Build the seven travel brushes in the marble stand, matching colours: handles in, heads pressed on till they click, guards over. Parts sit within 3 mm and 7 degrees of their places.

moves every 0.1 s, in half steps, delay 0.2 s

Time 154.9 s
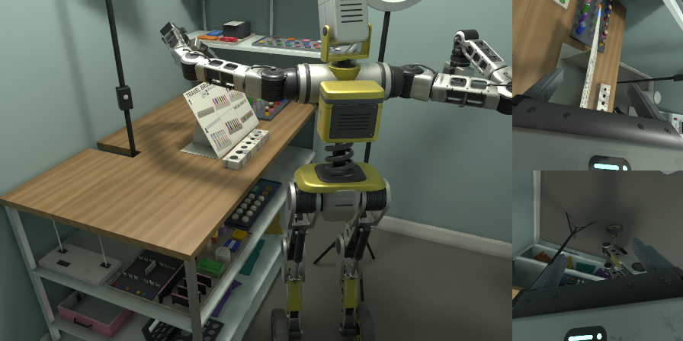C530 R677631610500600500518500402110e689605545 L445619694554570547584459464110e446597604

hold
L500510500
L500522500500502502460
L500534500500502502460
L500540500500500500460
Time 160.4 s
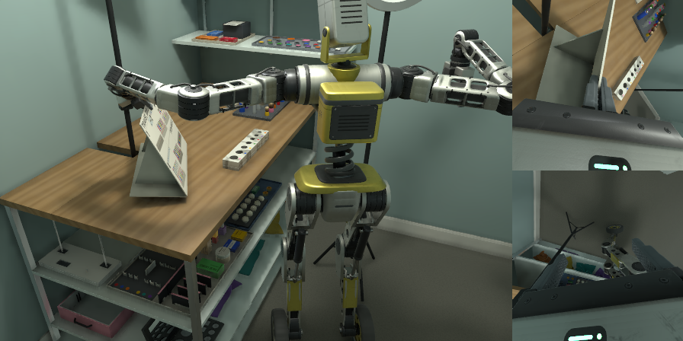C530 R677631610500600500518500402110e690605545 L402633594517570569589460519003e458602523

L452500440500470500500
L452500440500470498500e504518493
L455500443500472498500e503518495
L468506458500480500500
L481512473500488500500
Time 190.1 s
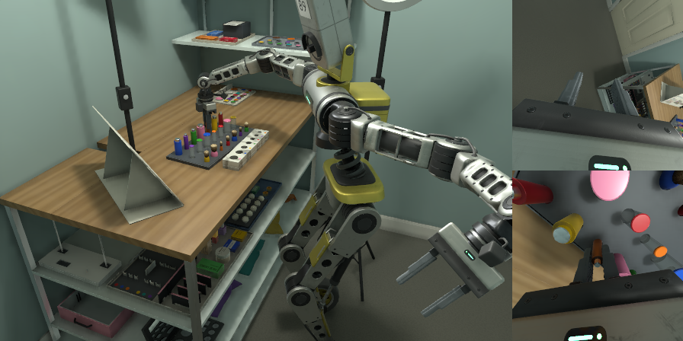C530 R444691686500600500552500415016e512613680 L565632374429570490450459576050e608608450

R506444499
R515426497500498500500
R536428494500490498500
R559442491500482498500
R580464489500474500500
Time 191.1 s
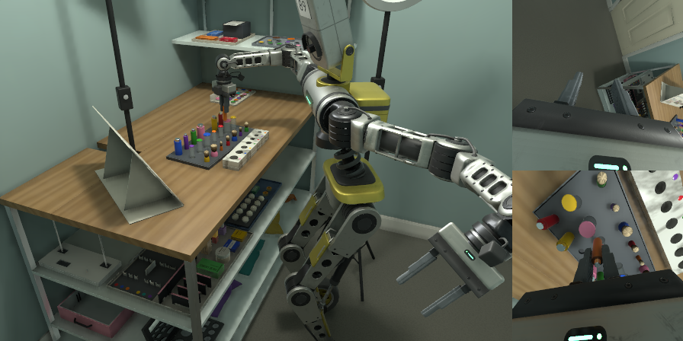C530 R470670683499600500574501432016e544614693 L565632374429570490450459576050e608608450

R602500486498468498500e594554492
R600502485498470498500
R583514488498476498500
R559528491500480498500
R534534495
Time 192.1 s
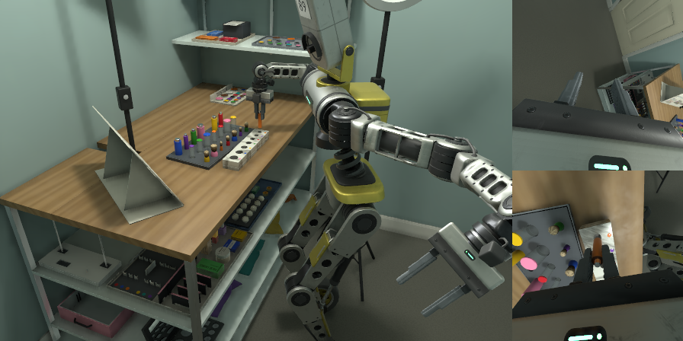C530 R503677678500600500592500461016e574628689 L565632374429570490450459576050e608608450

R498512500
R498526500
R500538500
R500542500
R500538500e500500500
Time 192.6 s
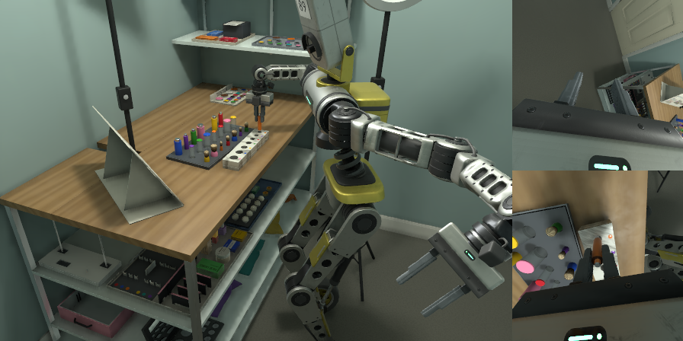C530 R503682678500600500592500461016e574627689 L565632374429570490450459576050e608608450

R500530500e498502500
R500516500e500506498
Re500506498
hold
hold
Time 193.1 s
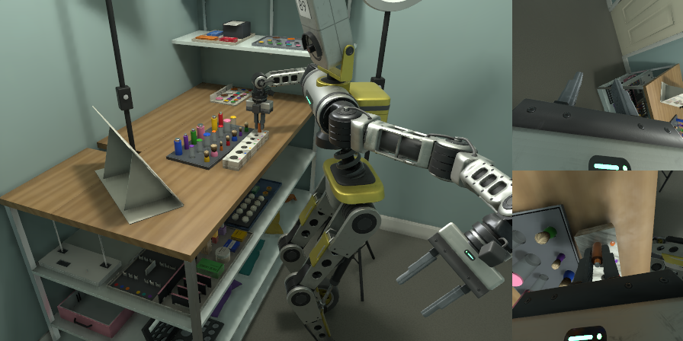C530 R503688678500600500592500461016e574628689 L565632374429570490450459576050e608608450

R500502500500500500512
hold
hold
hold
R500490500
R500476500
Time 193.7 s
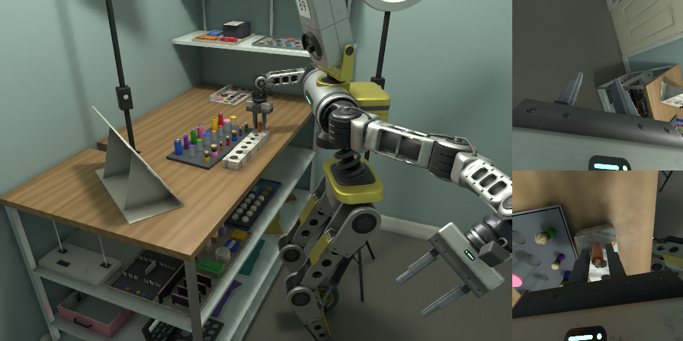C530 R503689678500600500592500461028e574628689 L565632374429570490450459576050e608608450

R497454497
R491430496
R472426490e462488512
R445442480e436482519
R424466473500500500505e414468520
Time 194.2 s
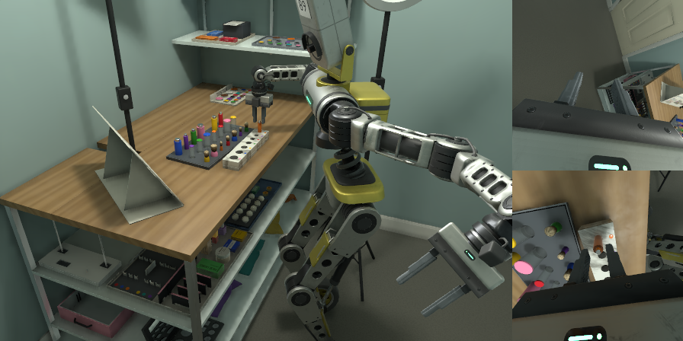C530 R501676678500600500592500461028e571626690 L565632374429570490450459576050e608608450

R409492467
R402508464
R402512464
R402514464
R400514463
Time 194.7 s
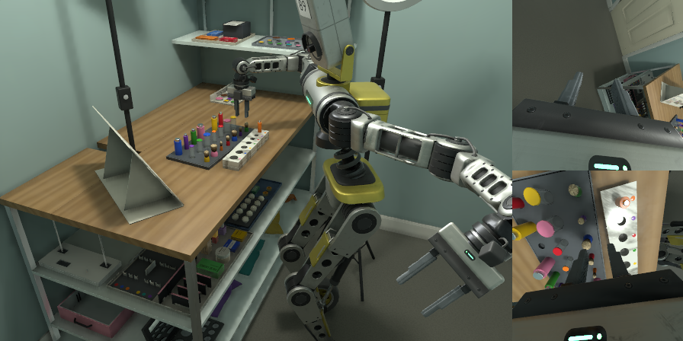C530 R478671669500600500592500461033e543614693 L565632374429570490450459576050e608608450

R400516463
R399516465e395468454
R401514466e401478447
R399512465
R403514466
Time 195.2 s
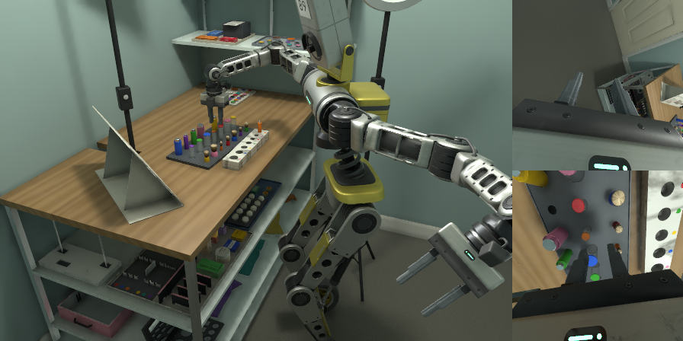C530 R451675659500600500592500461033e514604682 L565632374429570490450459576050e608608450

R407514467
R424512473
R445508482
R469506491
R488502497
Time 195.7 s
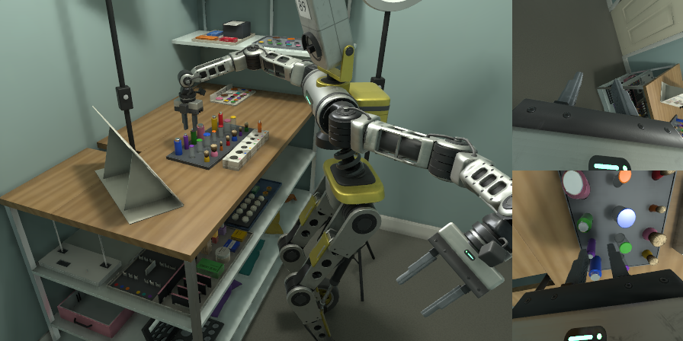C530 R427678649500600500592500461033e495607664 L565632374429570490450459576050e608608450

hold
R500500502
hold
R500506502
R502518502
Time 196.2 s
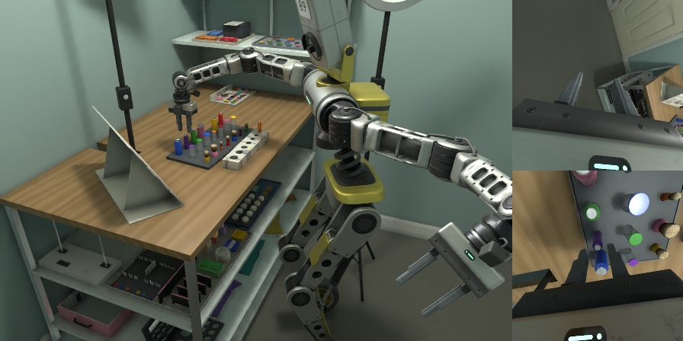C530 R424679649500600500592500461033e494608663 L565632374429570490450459576050e608608450

R500532500
R500546500
R500548500
R500538500
R500522500
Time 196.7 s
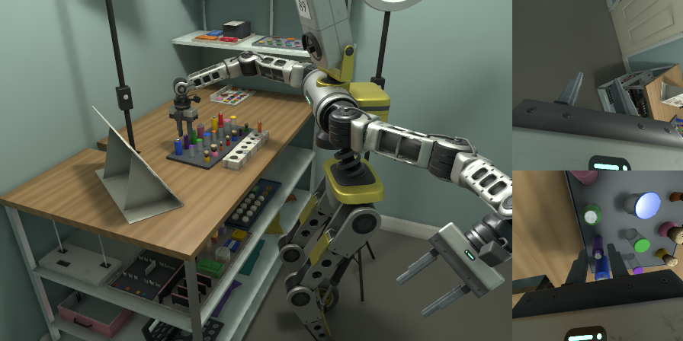C530 R425688649500600500592500461033e493612662 L565632374429570490450459576050e608608450

hold
R500502500
R500500500500500500467
hold
hold
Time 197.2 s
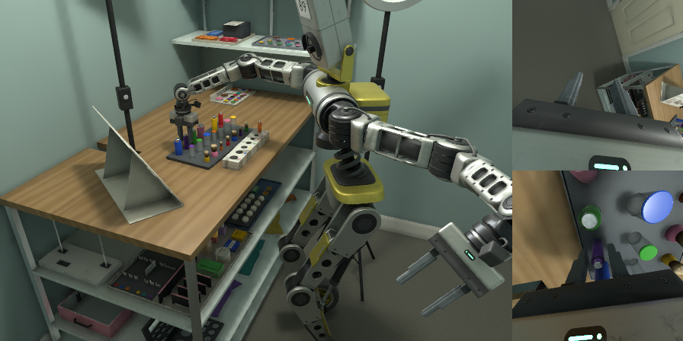C530 R425691649500600500592500461022e492614662 L565632374429570490450459576050e608608450

hold
R500498500
R500484500
R500466500
R504438501
R512418503e516454518
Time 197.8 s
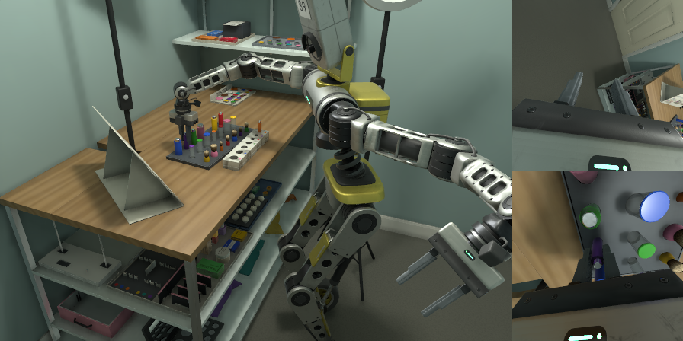C530 R425687649500600500592500461018e493612662 L565632374429570490450459576050e608608450

R533418509500500498500
R558434515
R581464522
R597488526
R605502527
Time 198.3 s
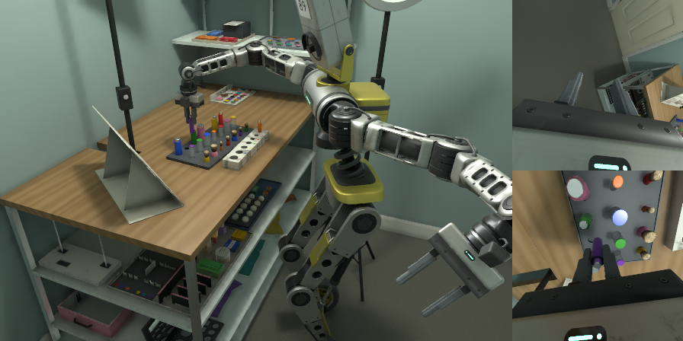C530 R436669652500600500592501461018e504602674 L565632374429570490450459576050e608608450

R605506527
R605508527
R605506527
R604506529
R604508529
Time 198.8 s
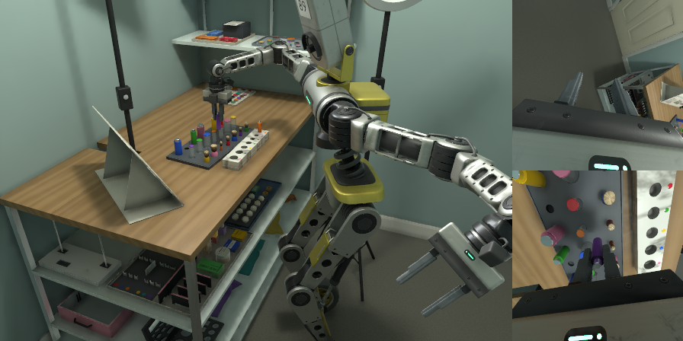C530 R465670660500600500592500461018e531608690 L565632374429570490450459576050e608608450

R605508527
R603506527e612558502
R592508527e600560492
R575514521e583548486
R548524513
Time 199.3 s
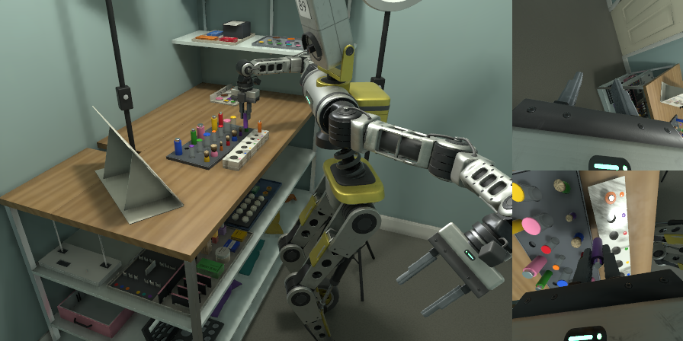C530 R493672668499600500592501461018e560623692 L566632374429570490450459576050e608608450

R523528507
R507520504
hold
R500500500
hold
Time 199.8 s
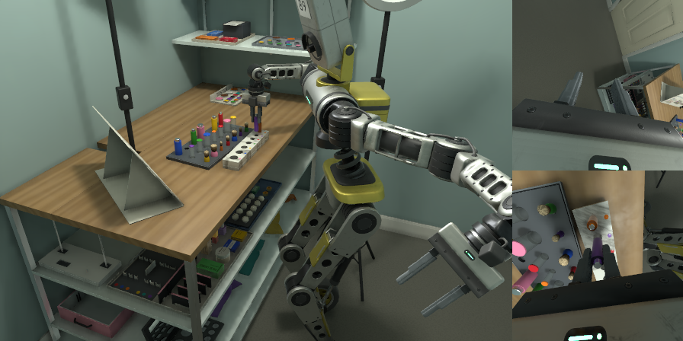C530 R499677669500600500592500461018e568626690 L565632374429570490450459576050e608608450

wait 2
R500514502
R502528502
R502540502
R500546500
R500542500
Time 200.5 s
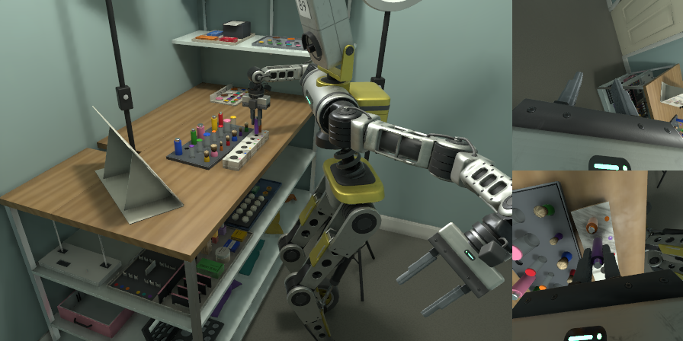C530 R499682670500600500592500461018e568626691 L565632374429570490450459576050e608608450

R500534500
R500518500
hold
hold
R502510500500500500512
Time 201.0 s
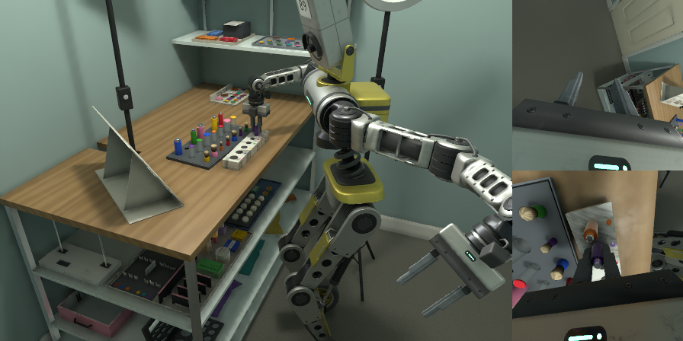C530 R499688670500600500592500461018e567625691 L566632374429570490450459576050e608608450

hold
R500506502
hold
R500496500
R500486500
R498470500
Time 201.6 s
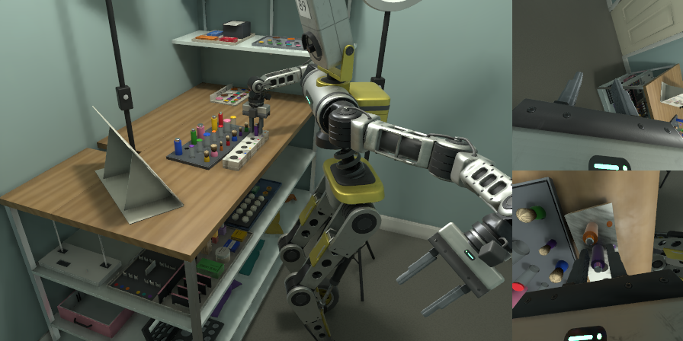C530 R500690670500600501592500461030e568625691 L565632374429570490450459576050e608608450

R498446500
R497428503e504508499
R487426513
R472436526500500500505
R453462545
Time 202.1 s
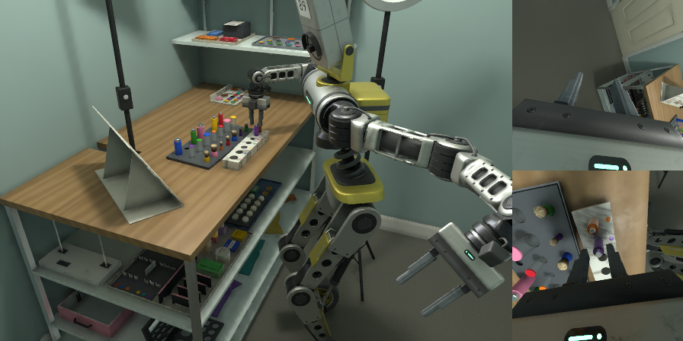C530 R499676671500600500592500461030e567625691 L565632374429570490450459576050e608608450

R440488558
R434506565
R432518567
R432522567
R432522567
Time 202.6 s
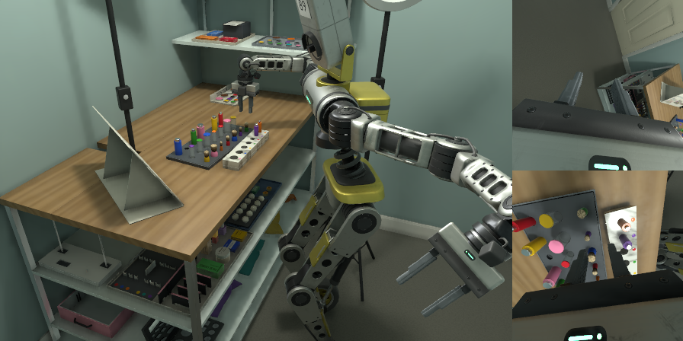C530 R484670685500600500592500461035e554618693 L565632374429570490450459576050e608608450

R431522569
R431522569
R435520563
R442518557
R457514544
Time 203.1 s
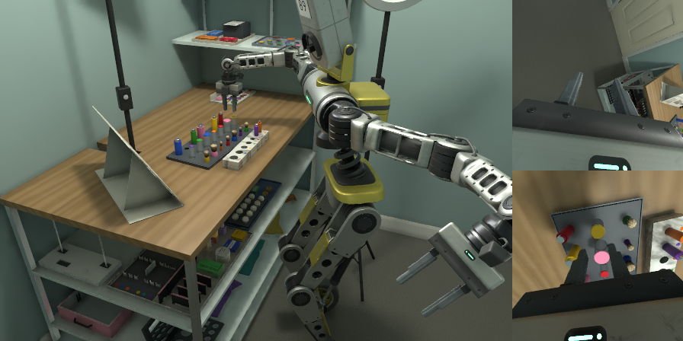C530 R465676703500600500592500461035e533611690 L565632374429570490450459576050e608608450

R473510529e459492483
R486506515
hold
hold
R502500500500500500500
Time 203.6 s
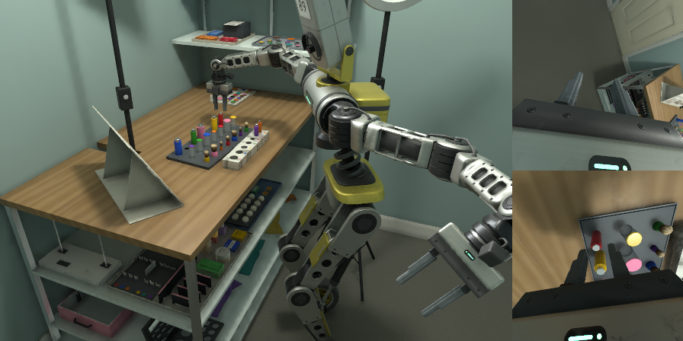C530 R456679711500600500592500461035e523609687 L565632374429570490450459576050e608608450

R500502500
R500512502
R500524502
R500540502
R500550500
R500544500
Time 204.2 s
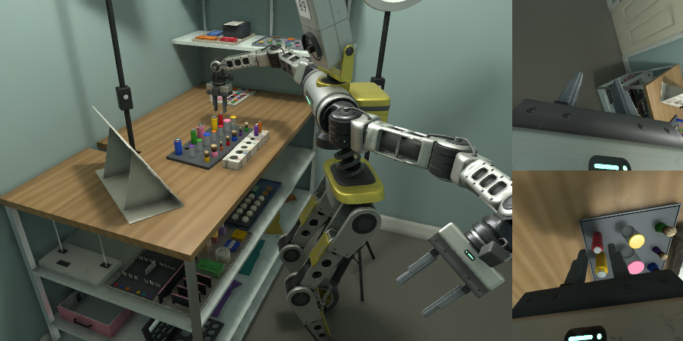C530 R456683711500600500592500461035e522611686 L565632374429570490450459576050e608608450

R500530500
R500514500
R500504500
hold
R500500500500500500465
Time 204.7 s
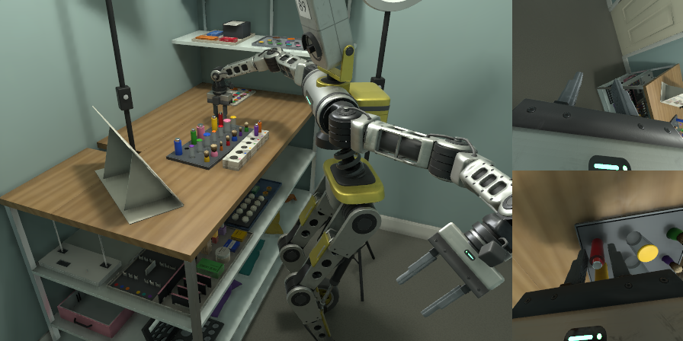C530 R456691711500600500592500461035e520613685 L565632374429570490450459576050e608608450

hold
hold
hold
R500496500
R500484500
R500466500
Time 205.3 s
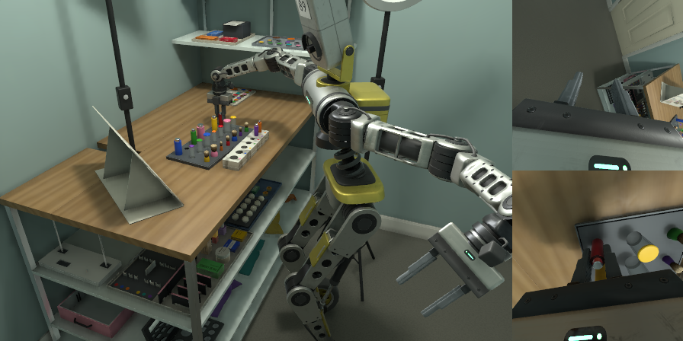C530 R456691711500600500592500461020e520613685 L565632374429570490450459576050e608608450

R501440496
R506420491
R520420474
R535436454
R549464435
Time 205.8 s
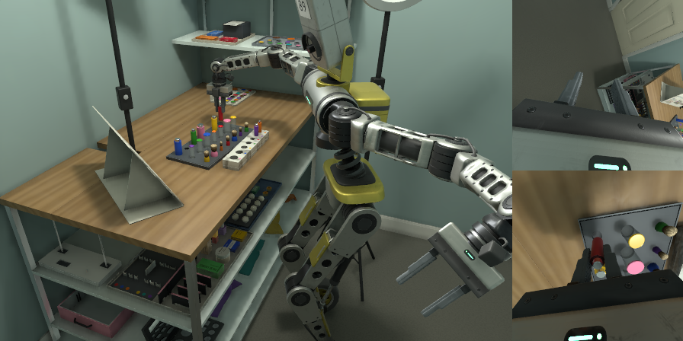C530 R458676710500600500592501461020e527609688 L565632374429570490450459576050e608608450

R559488421
R564502416
R564506414
R564508414
R564510414
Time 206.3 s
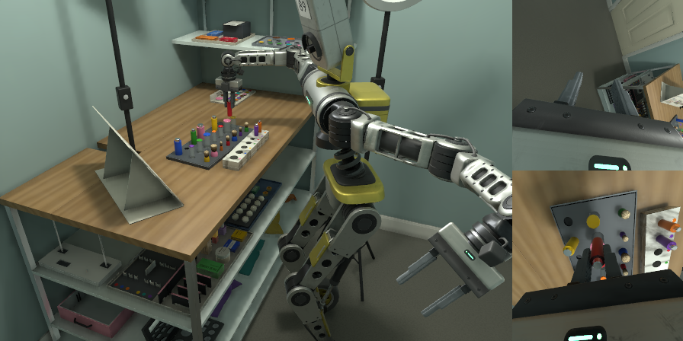C530 R472670690499600501592501461020e547615693 L565632374429570490450459576050e608608450

R564510414
R564510414
R558512423
R547516437
R530524459
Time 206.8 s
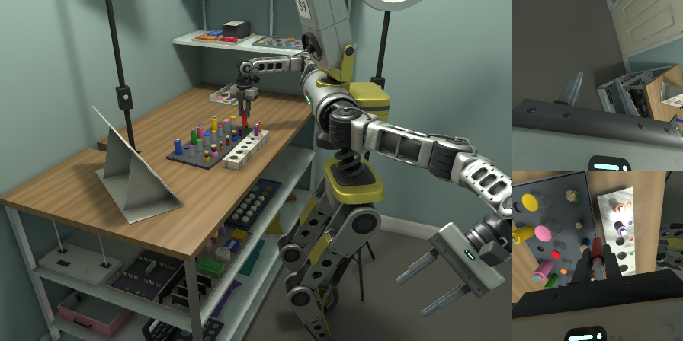C530 R490672667499600501592501461020e558620693 L565632374429570490450459576050e608608450

R515528481
R505520495
hold
hold
hold
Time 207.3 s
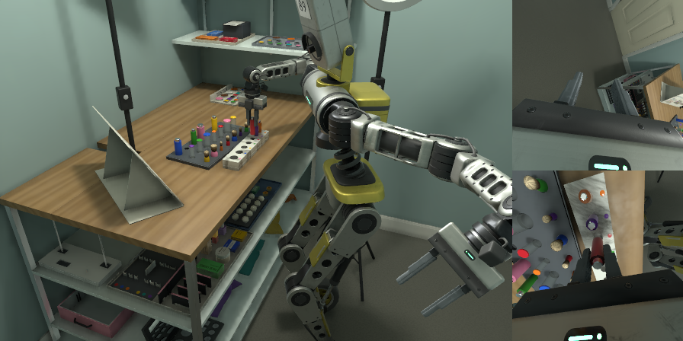C530 R495677660500600500592500461020e560620693 L565632374429570490450459576050e608608450

R500512498e502504500
R498526498e496508499
R498536500e496500501
R500542500e496494501
R500538500
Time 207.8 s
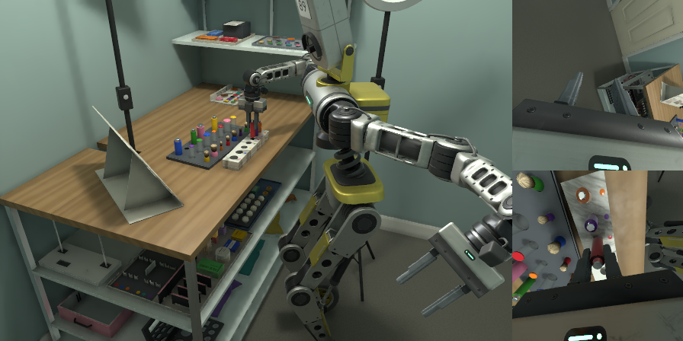C530 R495682660500600500592500461020e559620693 L565632374429570490450459576050e608608450

R500530500
R500518500
R500504500
hold
hold
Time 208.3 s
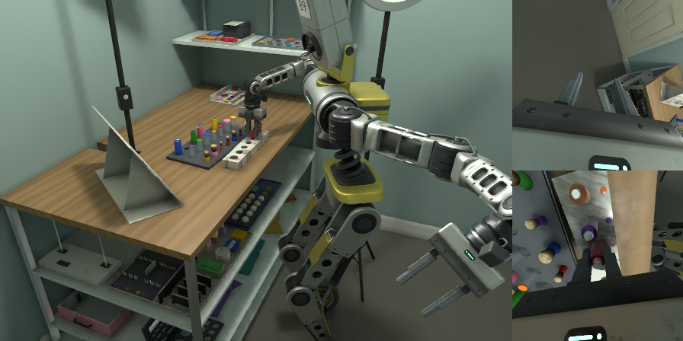C530 R495688660500600500592500461020e558619693 L565632374429570490450459576050e608608450

R500502500500500500512
hold
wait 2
R500490500
R500476500
R498454500
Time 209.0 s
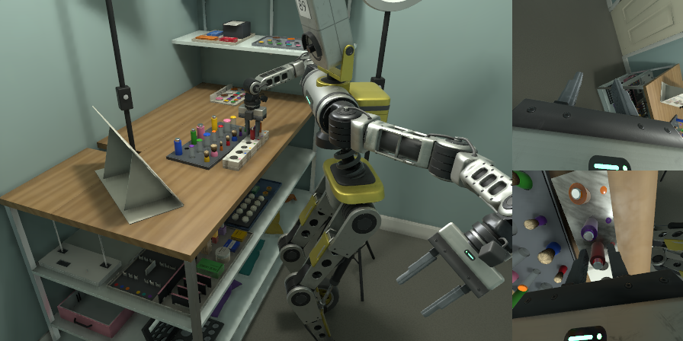C530 R495688660500600500592500461032e558620693 L565632374429570490450459576050e608608450

R496430499
R484422500
R465432500
R440454503500500500506
R415484504
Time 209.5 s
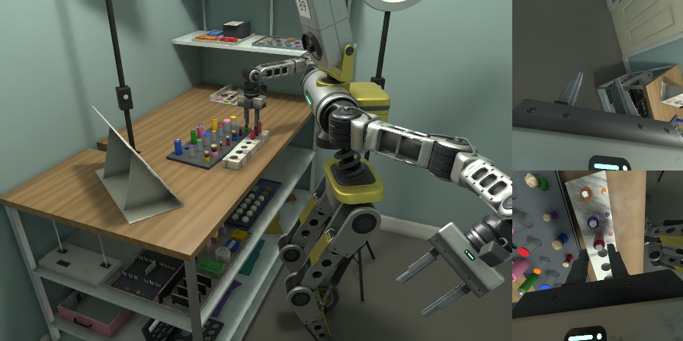C530 R493672660500600500592500461032e556618693 L566632374429570490450459576050e608608450

R403506503
R401516503
R399520502
R399524504e408470469
R399524504e412476464
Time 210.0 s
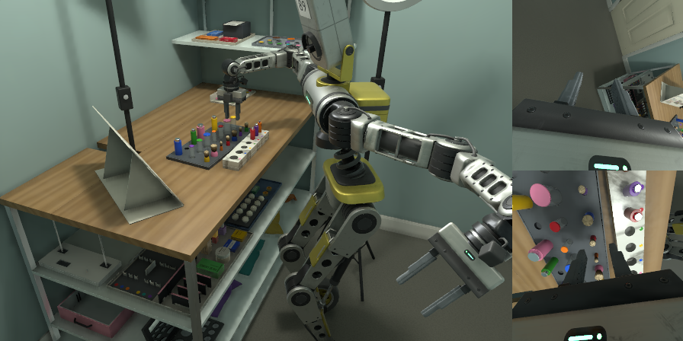C530 R469670660500600500592500461038e531610690 L565632374429570490450459576050e608608450

R397520504e410486455
R403524503
R406522506
R423518505
R446514502
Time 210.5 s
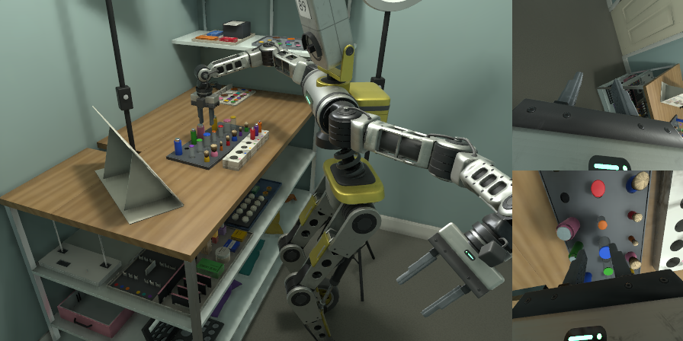C530 R441677661501600500592499461038e507607677 L565632374429570490450459576050e608608450

R469508501
hold
hold
hold
R500512502
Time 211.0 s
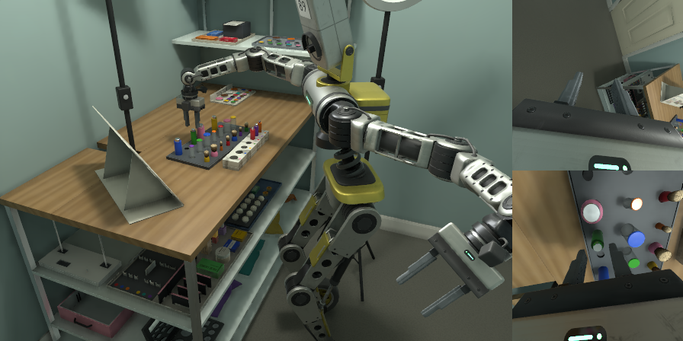C530 R431679661500600500592500461038e501608671 L565632374429570490450459576050e608608450

R500526502
R502540500
R502548500
R500544500
R500530500
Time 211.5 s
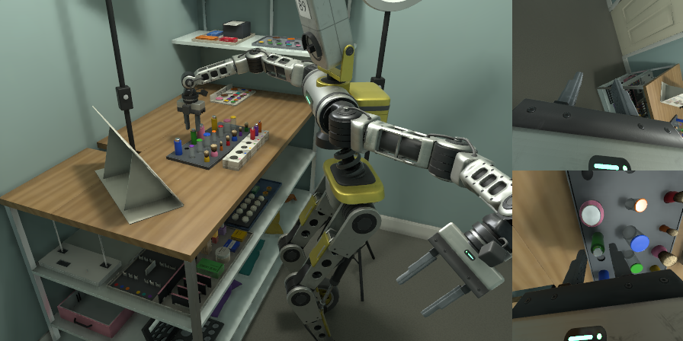C530 R431685661500600500592500461038e500612671 L565632374429570490450459576050e608608450

R500514500
hold
hold
R500500500500500500461
hold
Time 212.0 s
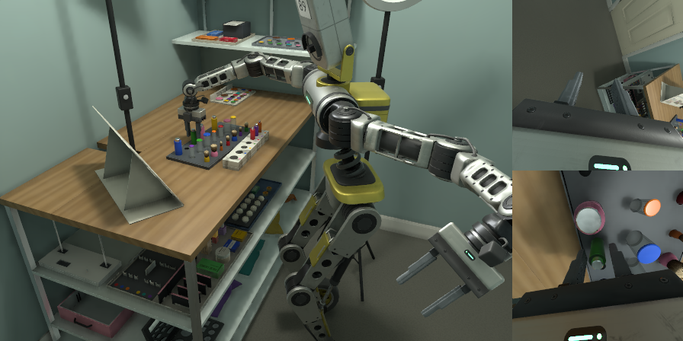C530 R431691661500600500592500462038e499614670 L565632374429570490450459576050e608608450

hold
hold
R500498500
R500486500
R500468500
R502442500
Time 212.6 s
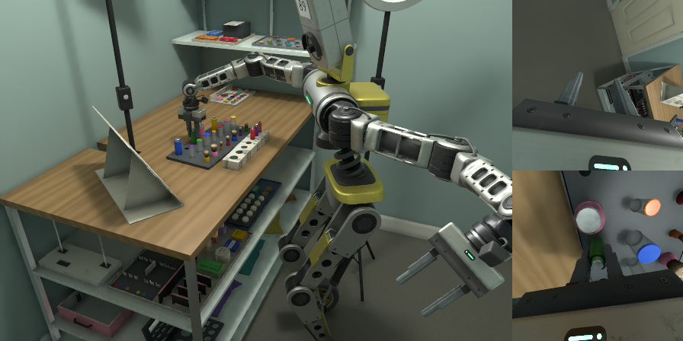C530 R431690661500600500592500461023e500613670 L565632374429570490450459576050e608608450

R509422498
R528420494
R549432491e546466535
R575460486e562478545
R592486482
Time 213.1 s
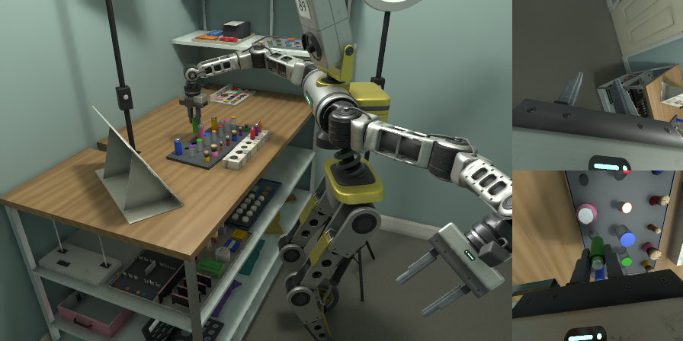C530 R437671660499600500592501462023e507605676 L565632374429570490450459576050e608608450

R600500481
R603506480
R601508479
R601510479
R601510479
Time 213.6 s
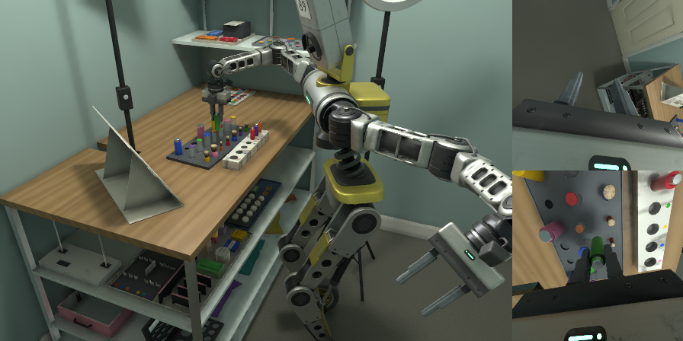C530 R464670655499600500592501462023e528608689 L565632374429570490450459576050e608608450

R601508479
R590510483
R573516486
R545524492
R519526496
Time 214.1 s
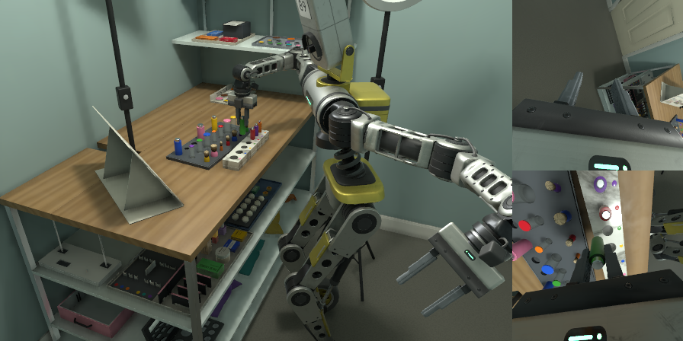C530 R489673651499600500592501462023e547615693 L565632374429570490450459576050e608608450

R504518499
hold
R500500500
hold
R500502500
R500512500
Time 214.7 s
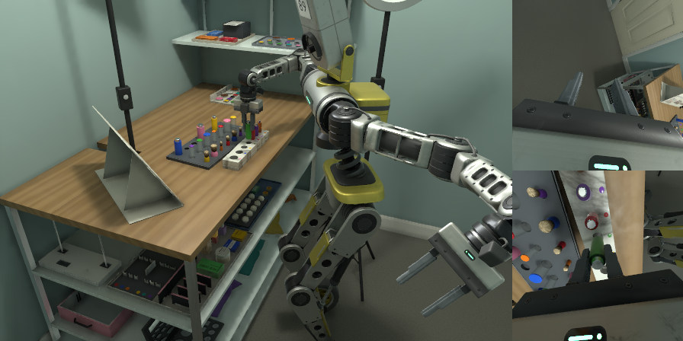C530 R491677650500600500592500462023e549616693 L565632374429570490450459576050e608608450

R500524500
R500536500
R500542500
R500538500
R500530500
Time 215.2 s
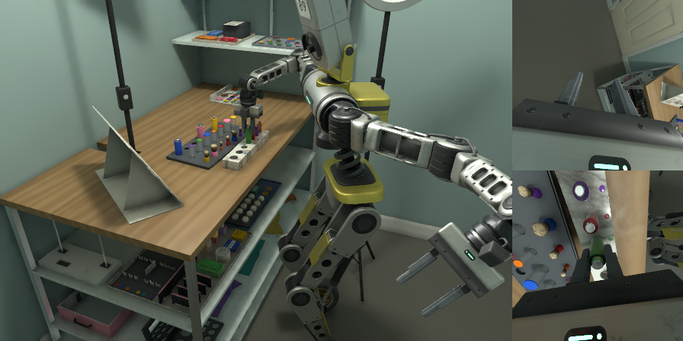C530 R491684650500600500592500461023e548616693 L565632374429570490450459576050e608608450

R500516500
hold
R500502500
hold
R500502500500500500512
hold
